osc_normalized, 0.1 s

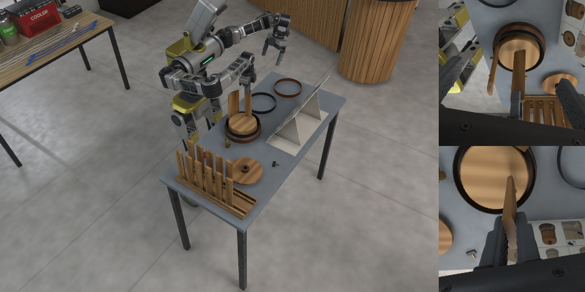R 324 66 278, 0 3 -100, -23 97 3, 11. L 336 263 382, -11 -32 -94, 95 -31 0, 110. Base. Camera 1235 -1187 1499, -46 51 -73, 77 63 -6

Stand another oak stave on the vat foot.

[-0.093, 0.060, -0.010, 0.001, 0.006, 0.189, 1.00, 0.000, 0.000, 0.000, 0.000, 0.000, 0.000, -1.00, 0.000, 0.000, 0.000]
